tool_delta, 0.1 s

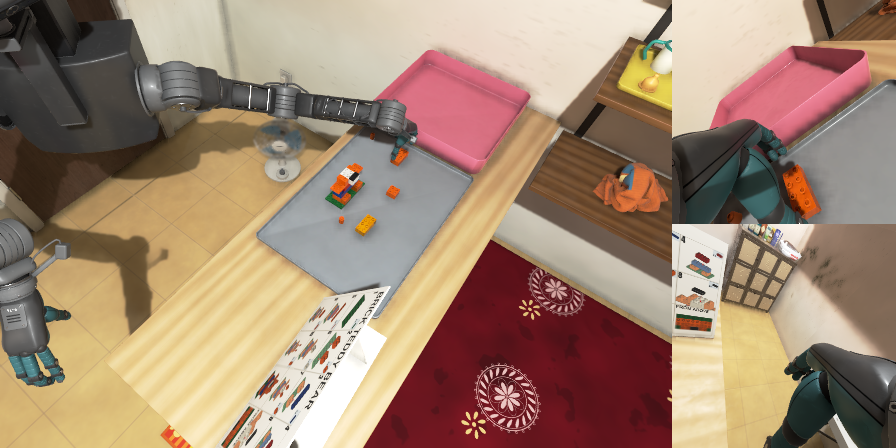R -470 770 220, 0 100 0, 21 0 -98, 96, tips 15 -12 123, 21 106 124, 4 106 125, -13 107 122. L 268 943 928, 0 100 1, -61 0 -79, 83, tips 15 2 124, 24 -96 125, 6 -96 125, -10 -41 66. Base. Camera 1781, 5 83 55, 100 -5 0

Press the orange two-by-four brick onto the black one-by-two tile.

R500500500 L499500505500500500501t500500500i500500500m500500500r500500500 B500500500
